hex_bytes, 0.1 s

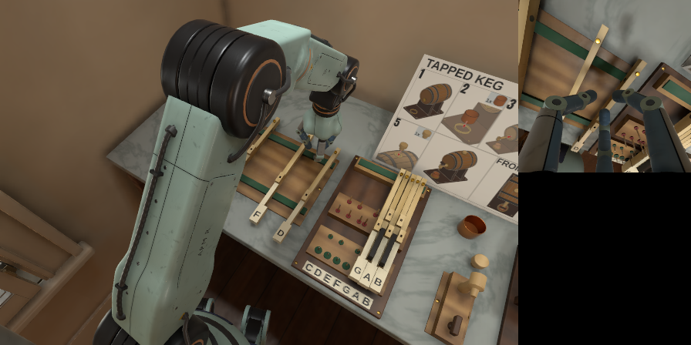R 134 659 503, 0 100 1, 84 1 -54, 27, tips 0 -22 146, 18 11 146, -18 11 146. Base. Camera 743, -2 84 55, 100 2 0

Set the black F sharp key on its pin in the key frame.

8126E88057F47F17F3CF0800800800800800800800800800800800800
